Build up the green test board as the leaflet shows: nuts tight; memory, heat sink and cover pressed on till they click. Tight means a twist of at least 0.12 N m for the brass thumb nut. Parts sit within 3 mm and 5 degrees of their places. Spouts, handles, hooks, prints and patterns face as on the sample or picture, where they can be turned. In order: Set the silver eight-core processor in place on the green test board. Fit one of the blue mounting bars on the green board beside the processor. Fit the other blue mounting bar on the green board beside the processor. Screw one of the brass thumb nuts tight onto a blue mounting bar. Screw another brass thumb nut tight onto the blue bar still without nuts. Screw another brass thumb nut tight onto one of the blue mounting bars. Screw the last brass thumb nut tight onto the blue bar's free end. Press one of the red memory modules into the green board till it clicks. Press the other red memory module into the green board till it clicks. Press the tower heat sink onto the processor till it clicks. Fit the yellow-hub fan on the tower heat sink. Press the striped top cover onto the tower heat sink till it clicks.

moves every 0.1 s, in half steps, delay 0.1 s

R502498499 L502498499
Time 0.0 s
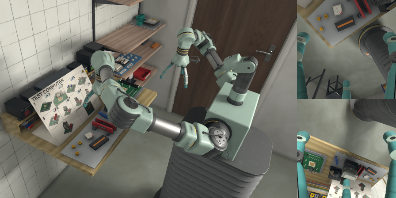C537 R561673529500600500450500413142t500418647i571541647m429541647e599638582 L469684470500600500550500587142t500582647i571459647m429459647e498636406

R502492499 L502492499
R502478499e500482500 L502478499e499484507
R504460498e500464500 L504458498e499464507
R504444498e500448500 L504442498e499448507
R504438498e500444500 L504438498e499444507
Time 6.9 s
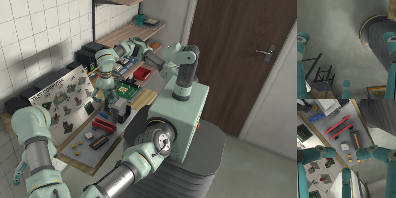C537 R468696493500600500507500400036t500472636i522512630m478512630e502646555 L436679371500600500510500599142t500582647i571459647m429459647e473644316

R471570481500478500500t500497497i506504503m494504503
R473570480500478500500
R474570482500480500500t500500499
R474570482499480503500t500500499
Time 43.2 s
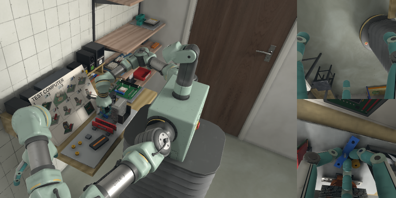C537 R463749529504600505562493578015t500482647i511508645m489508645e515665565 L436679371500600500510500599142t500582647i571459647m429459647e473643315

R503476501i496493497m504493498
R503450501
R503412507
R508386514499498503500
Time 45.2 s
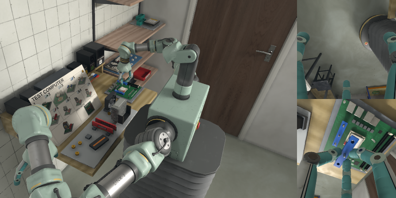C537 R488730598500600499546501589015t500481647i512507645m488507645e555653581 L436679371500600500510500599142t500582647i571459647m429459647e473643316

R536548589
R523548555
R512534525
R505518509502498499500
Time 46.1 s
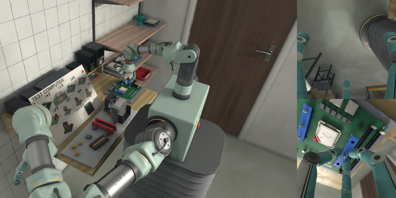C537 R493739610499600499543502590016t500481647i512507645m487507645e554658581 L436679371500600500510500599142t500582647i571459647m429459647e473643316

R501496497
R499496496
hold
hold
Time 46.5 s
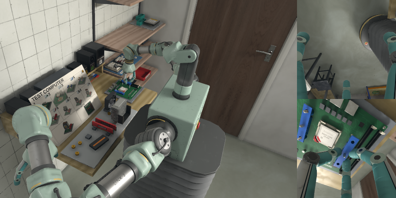C537 R493739610499600499543502590016t500481647i512507645m487507645e554658581 L436679371500600500510500599142t500582647i571459647m429459647e473643316

R501496497
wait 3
R504502500496500501500
R505506502494498502500
R503510503494498502500
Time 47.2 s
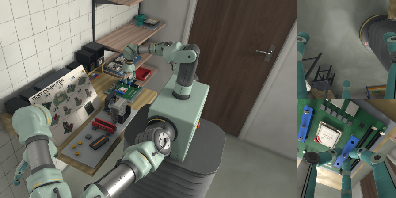C537 R493739610499600498543502590016t500481647i512507645m487507645e554658581 L436679371500600500510500599142t500582647i571459647m429459647e473643316

R503510501
R502512499498500501500
R502512499
R502512499
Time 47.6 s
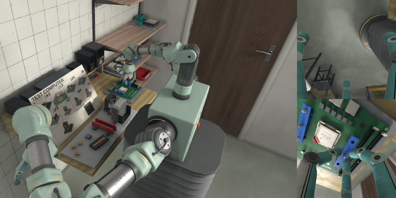C537 R493742610498600495542505591016t500481647i512507645m487507645e553660581 L436679371500600500510500599142t500582647i571459647m429459647e473643316

R502512499
R504512499
R502512499
R502512499
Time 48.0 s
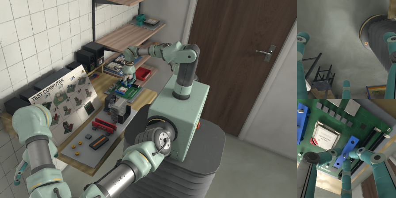C537 R493744610498600495542505590016t500481647i512507645m487507645e552661581 L436679371500600500510500599142t500582647i571459647m429459647e473643316

R501512497
hold
R503504497
hold
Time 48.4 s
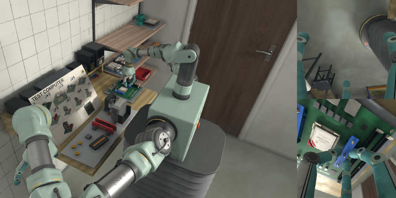C537 R493746610498600495542505590016t500481647i512507645m487507645e552662580 L436679371500600500510500599142t500582647i571459647m429459647e473643316

R502498499
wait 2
Rt500507497i498496498m501496499
Rt500501500i500499500m500499500
Rt500499500i501501500m499501500
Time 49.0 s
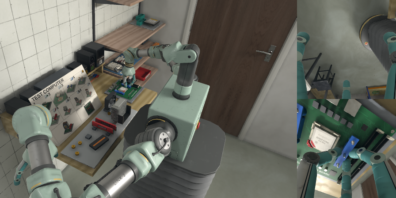C537 R493747610498600495542505590016t500481647i512507645m487507645e552662580 L436679371500600500510500599142t500582647i571459647m429459647e473643316

Rt500498500i503501500m498501500
Ri502501500m498501500
hold
hold
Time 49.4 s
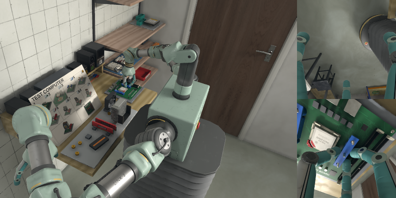C537 R493747610498600495542505590021t500478647i514509645m486509645e552662580 L436679371500600500510500599142t500582647i571459647m429459647e473643316

hold
R502492499
R502482499
R502474499
R504470499i502501500m499500500
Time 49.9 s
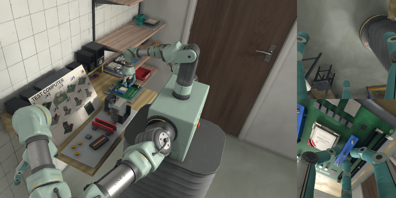C537 R493745610498600495542505590021t500478647i514509645m485509646e552662580 L436679371500600500510500599142t500582647i571459647m429459647e473643316

R504472499i503501501m498501501
Ri503501501m497501501
Ri502501501
Rm498501500
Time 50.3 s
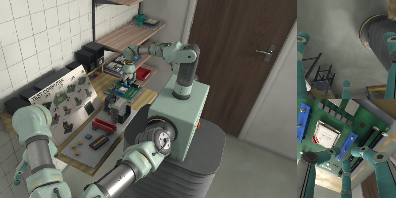C537 R493742610498600495542505590024t500478647i517510646m483510646e553660581 L436679371500600500510500599142t500582647i571459647m429459647e473643316

Ri501501500m499501500
hold
R501494497i501501500m499501500
R501478497
R500456496
R493436471500494500500
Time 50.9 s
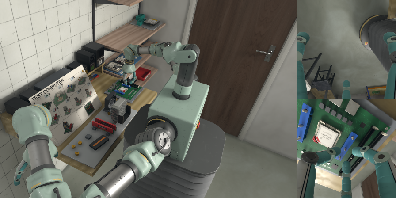C537 R493739610498600496542505590027t500478647i518511646m481511646e554659581 L436679371500600500510500599142t500582647i571459647m429459647e473643316

R483426440500486500500
R476430409502478499500
R469436387502474499500e497464499
R465442376502472499500e486466497
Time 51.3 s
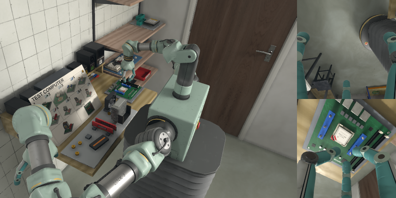C537 R490729601498600496535504594027t500478647i518511646m481511646e556654581 L436679371500600500510500599142t500582647i571459647m429459647e473643316

R464446373501472497500e476466494
R463448371501470497500e469468493
R463450371501470497500e458470491
R462456369500470500500e448472488
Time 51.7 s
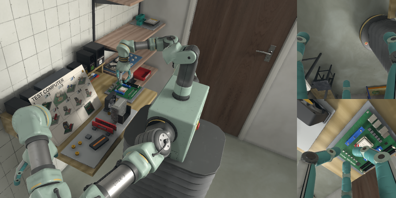C537 R484721580500600497519503598027t500478647i518511646m481511646e554649581 L436679371500600500510500599142t500582647i571459647m429459647e473644316

R463464366500470500500
R463474366500470500500
R463484364501470497500
R462500367501470497500
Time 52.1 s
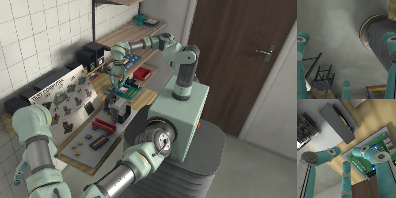C537 R477715556501600498500502600027t500478647i518511646m481511646e543644578 L436679371500600500510500599142t500582647i571459647m429459647e473644316

R463520371501470497500
R469554392500474500500
R477586419498480501500
R489608449498488501500
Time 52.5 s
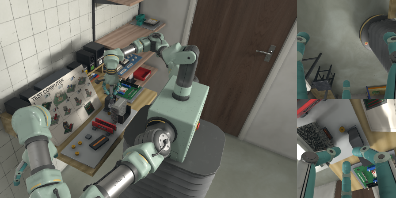C537 R471720539502600500486501599027t500478647i518511646m481511646e531644574 L436679371500600500510500599142t500582647i571459647m429459647e473644316

R496614472
R499600487
R502580495
R504550499
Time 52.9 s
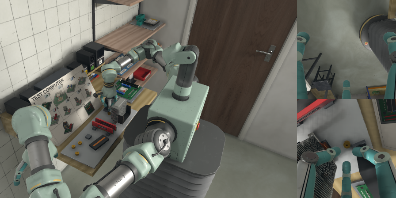C537 R470738533503600499483502598027t500478647i518511646m481511646e524655571 L436679371500600500510500599142t500582647i571459647m429459647e473644316

hold
hold
hold
hold
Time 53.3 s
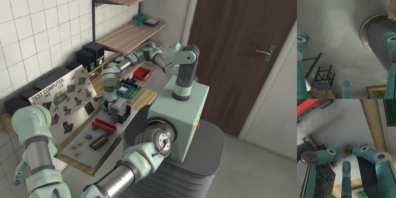C537 R470743533502600499483502598027t500478647i518511646m481511646e523659571 L436679371500600500510500599142t500582647i571459647m429459647e473644316

hold
hold
R503498503
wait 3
R503512501
R503526503
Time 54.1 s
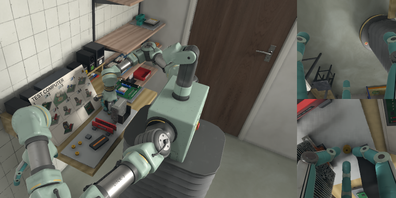C537 R470743534502600499483502598027t500478647i518511646m481511646e524659571 L436679371500600500510500599142t500582647i571459647m429459647e473644316

R503534503500498500500
R503532501
R503522501
hold
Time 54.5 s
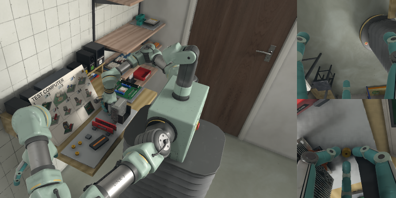C537 R470748534502600499482502598027t500478647i518511646m481511646e523662571 L436679371500600500510500599142t500582647i571459647m429459647e473644316

hold
hold
hold
Rt500506499i496497500m504498500
hold
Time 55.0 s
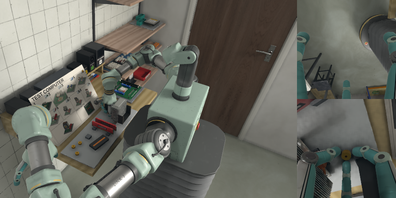C537 R470749534502600499482502598026t500480647i518511646m482511646e523662571 L436679371500600500510500599142t500582647i571459647m429459647e473644316

Rt500506500m504498500
Rt500504500i496498500m504497500
Rt500504500i496498500m504497500
Rt500499500i499500500m504497500
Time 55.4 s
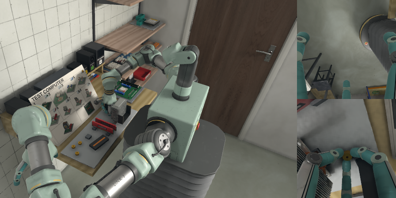C537 R470749534502600499482502598016t500485647i514508647m486508647e523662571 L436679371500600500510500599142t500582647i571459647m429459647e473644316

Rt500503499i497498498m503498498
Rt500506497i493495496m507497496
Rt500509496i490494495m509496495
Rt500506497i492495496m507497496
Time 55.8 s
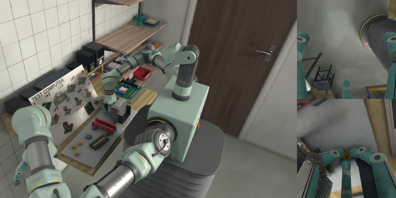C537 R470749534502600499482502598014t500486646i514508647m487507646e523662571 L436679371500600500510500599142t500582647i571459647m429459647e473644316

hold
hold
R502476499
R503448501t500506497
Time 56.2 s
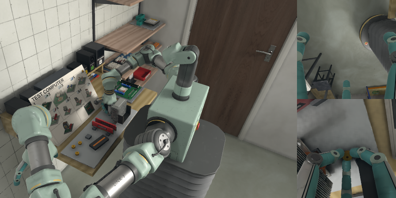C537 R470749534502600499482502598014t500486646i514508646m487508646e523662571 L436679371500600500510500599142t500582647i571459647m429459647e473644316

R503410503i491495495m507496496
R505380507500498500500
R508364514500494500500m508496496
R512360525500488500500t500507497i491494495
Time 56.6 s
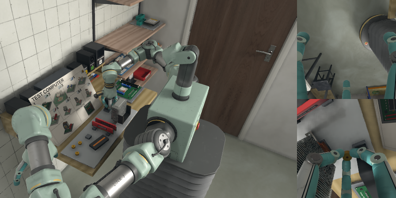C537 R470732535502600499481501598014t500486646i513508646m487507646e526652572 L436679371500600500510500599142t500582647i571459647m429459647e473644316

R523380553500476500500
R532408584500464500500m509496496
R543446612500452500500
R548478629500446500500
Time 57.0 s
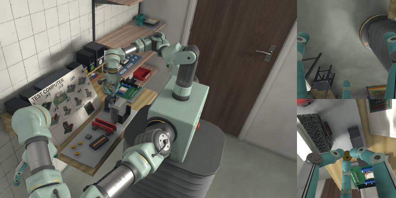C537 R474716546502600499464501593013t500486646i513508646m487507646e537642575 L436679371500600500510500599142t500582647i571459647m429459647e473644316

R550508635499442498500t500508496i490493494m510495495
R549530633501442497500
R547552628502444499500
R543568618502448499500i489494494
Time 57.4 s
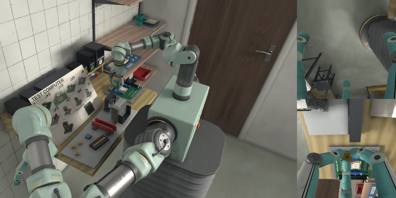C537 R482719568503600500437502577013t500487646i514507646m487507646e548644579 L436679371500600500510500599142t500582647i571459647m429459647e473644316

R540582605500454500500
R535588585500462500500
R524582557500474500500
R514570531
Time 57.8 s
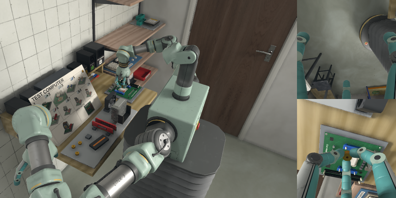C537 R487731582503600500422502562013t500487646i513508646m487507646e552649580 L436679371500600500510500599142t500582647i571459647m429459647e473644316

R507544512503494501500
R503522503
hold
hold
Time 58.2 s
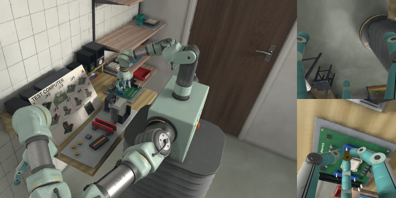C537 R488739585502600501419501559013t500487646i513508646m487507646e552653581 L436679371500600500510500599142t500582647i571459647m429459647e473644316

hold
hold
hold
R501496497
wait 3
R504504499498500501500
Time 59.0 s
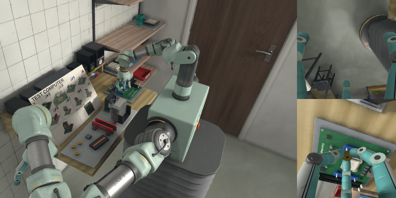C537 R488739585502600501419501559013t500487646i513508646m487507646e552653581 L436679371500600500510500599142t500582647i571459647m429459647e473644316

R504510499494500502500
R504514499
R504512499
R502510499
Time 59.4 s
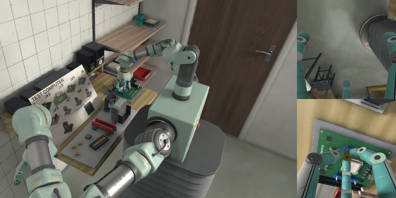C537 R488741584502600499419502559013t500487646i513508646m487507646e552654581 L436679371500600500510500599142t500582647i571459647m429459647e473644316

R502510499501508502500
R502506499500546500500
R501502497502590499500e497502499
R501498497502624499500
